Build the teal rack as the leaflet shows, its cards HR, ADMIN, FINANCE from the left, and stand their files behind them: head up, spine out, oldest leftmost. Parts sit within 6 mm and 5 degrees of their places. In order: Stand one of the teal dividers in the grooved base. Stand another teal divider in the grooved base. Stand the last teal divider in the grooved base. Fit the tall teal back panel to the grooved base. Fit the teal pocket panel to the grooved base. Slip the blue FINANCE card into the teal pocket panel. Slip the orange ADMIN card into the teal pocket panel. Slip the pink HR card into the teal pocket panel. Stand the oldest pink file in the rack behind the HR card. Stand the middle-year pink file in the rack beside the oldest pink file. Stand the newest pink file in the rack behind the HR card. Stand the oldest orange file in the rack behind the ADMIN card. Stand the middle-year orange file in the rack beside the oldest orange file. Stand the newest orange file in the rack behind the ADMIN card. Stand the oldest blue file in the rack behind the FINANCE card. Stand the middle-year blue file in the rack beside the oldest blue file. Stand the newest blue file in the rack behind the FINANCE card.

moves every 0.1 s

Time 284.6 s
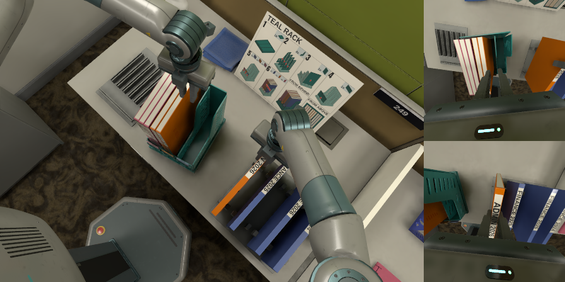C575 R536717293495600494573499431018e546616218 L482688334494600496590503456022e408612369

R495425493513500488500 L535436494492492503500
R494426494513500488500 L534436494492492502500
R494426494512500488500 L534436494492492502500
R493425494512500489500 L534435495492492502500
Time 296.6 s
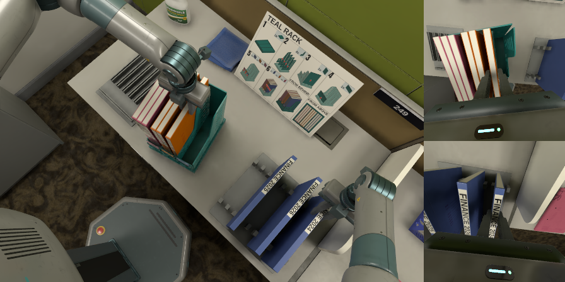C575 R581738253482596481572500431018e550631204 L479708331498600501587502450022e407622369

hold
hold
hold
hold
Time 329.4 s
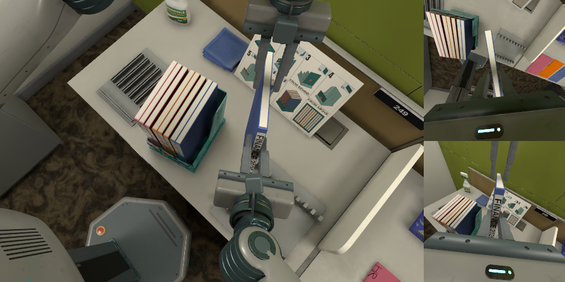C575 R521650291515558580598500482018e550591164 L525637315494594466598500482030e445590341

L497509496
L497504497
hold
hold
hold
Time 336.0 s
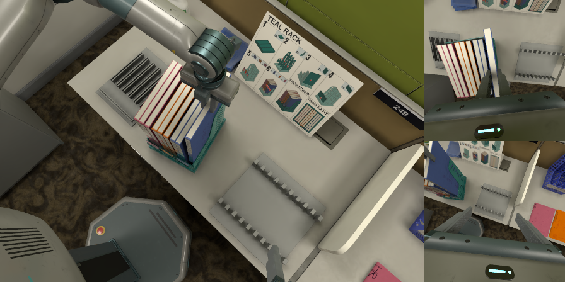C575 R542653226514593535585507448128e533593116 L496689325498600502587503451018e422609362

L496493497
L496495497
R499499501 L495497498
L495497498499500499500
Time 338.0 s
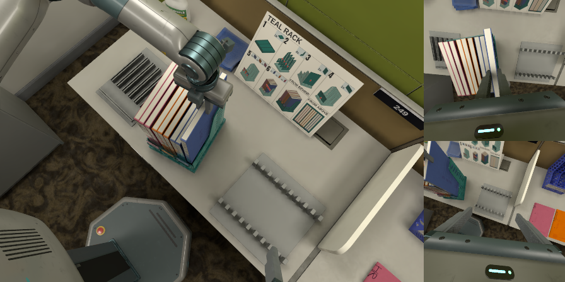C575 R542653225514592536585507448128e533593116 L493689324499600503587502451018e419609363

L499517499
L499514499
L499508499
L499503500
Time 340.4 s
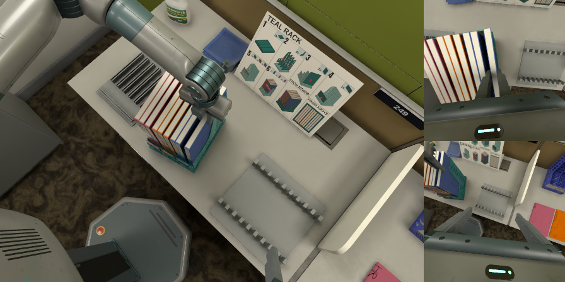C575 R542653225514592536585507448128e533592116 L493709324499600503587502450018e422620363

hold
hold
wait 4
L499500501
hold
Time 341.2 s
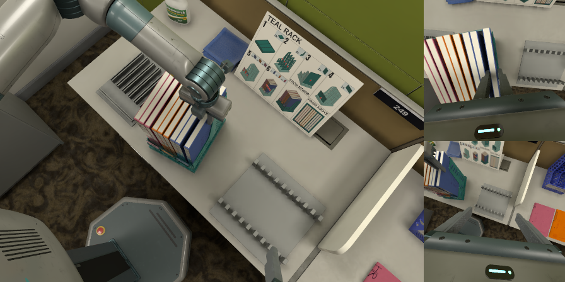C575 R542653225514592536585507448128e533592116 L493709324499600503587502450022e422620363

hold
hold
L499492500
L498484500
L498472500
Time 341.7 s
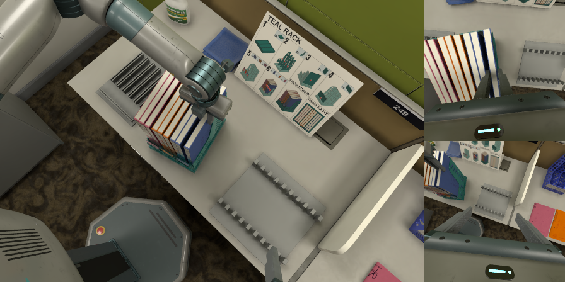C575 R542653225514592536585507448128e533592116 L493707324499600503587502450022e422619363

L497463500
L494456502
L487454506
L473461514
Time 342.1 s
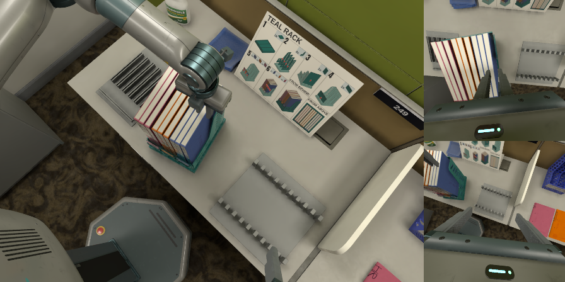C575 R542653225514592536585507448128e533592116 L492694324499600503587502450022e419612364

L459470523e458483517
L447479529e446488520
L443482531e441490519
L445485529e442493516
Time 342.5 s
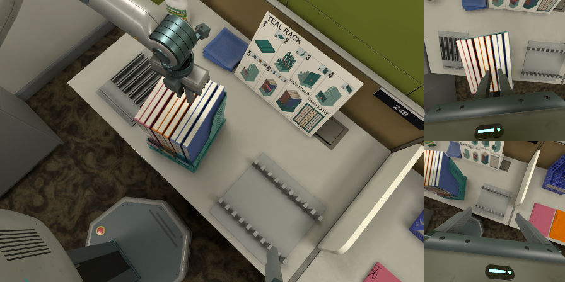C575 R542653225514592536585507448128e533592116 L480686331500600503587502450022e403607370

L452487526e448495512
L464490519
L475493513
hold
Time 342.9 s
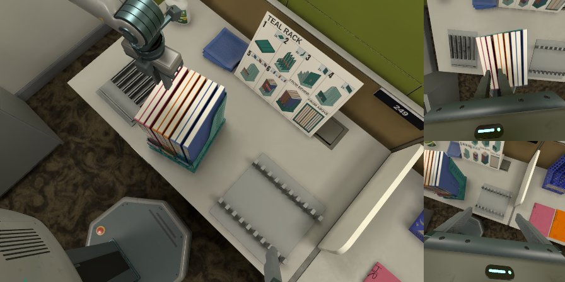C575 R541652225514592536585507448128e533592116 L464682340500600503587502450022e387605373

L494498503
hold
L498499500
hold
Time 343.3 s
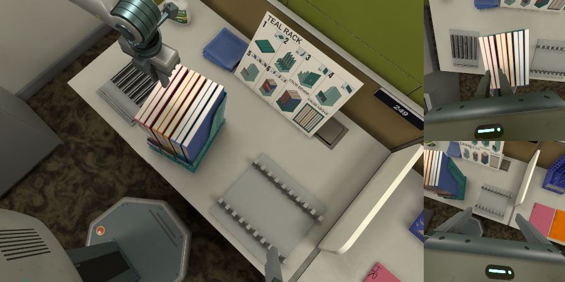C575 R542653225514592535585507448128e533592116 L463682341499600503587502450022e386605373

hold
hold
hold
L499499499
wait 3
L499500499500500500540
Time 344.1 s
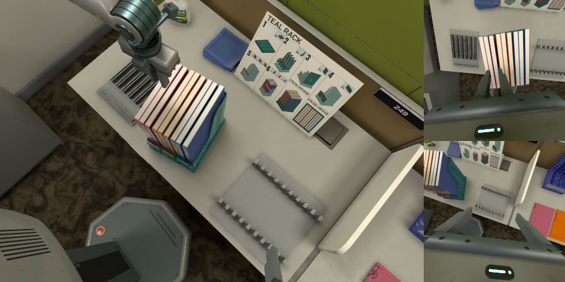C575 R542653225514592536585507448128e533592116 L463681341499600503587502450022e386605373

L499500499500500500540
L499500500500500500540
L498499500500500500540
L498499500500500499540
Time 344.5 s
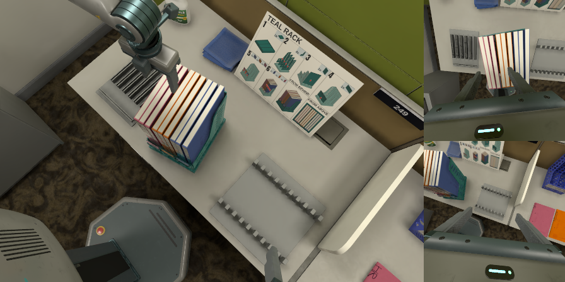C575 R542653225514592536585507448128e533592116 L463682341499600503587503450093e386605373

L498499500500500499535
hold
L499499500500500500500
hold
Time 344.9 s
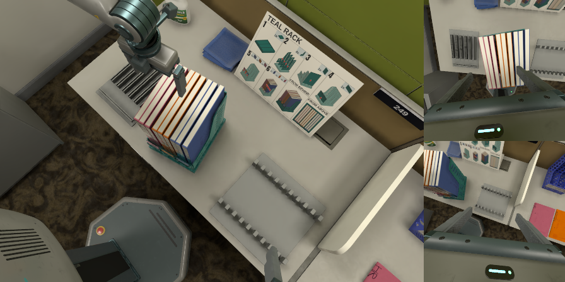C575 R542653225514592536585507448128e533592116 L463682341500600503587502450128e386605373

hold
hold
hold
hold
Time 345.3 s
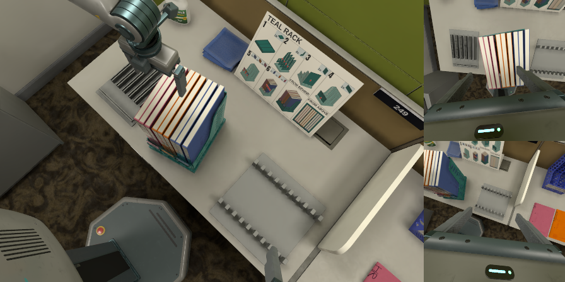C575 R542653225514592536585507448128e533592116 L463682341499600503587502450128e386605373

hold
hold
hold
hold
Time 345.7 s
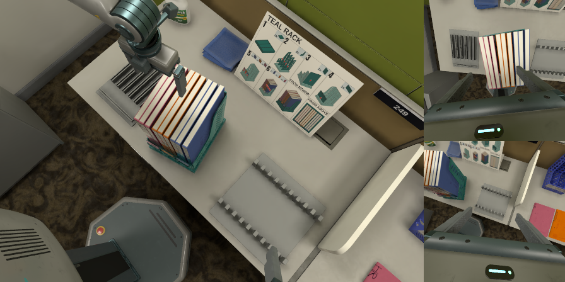C575 R542653225514592536585507448128e533592116 L463681341499600503587502450128e386605373

done
